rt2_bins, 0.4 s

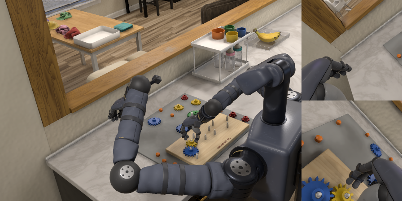R 462 -144 64, 2 -4 -100, 100 2 2, 34, tips 15 22 124, 23 71 125, 6 72 126, -10 41 62, -22 40 56. L 540 159 320, 0 0 -100, -99 13 0, 96, tips 15 12 123, 21 -106 124, 4 -106 125, -13 -107 122, -28 -104 102. Base. Camera -274 998 1109, 55 -66 -52, -80 -59 -10

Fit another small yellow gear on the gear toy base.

0 152 101 148 128 128 121 162 128 128 128 128 128 128 128 128 128 128 127 130 128 128 129 128 128 128 128 128 128 0 128 128 128 128 128 128 128 128 128 128 128 128 128 128 128 128 128 128
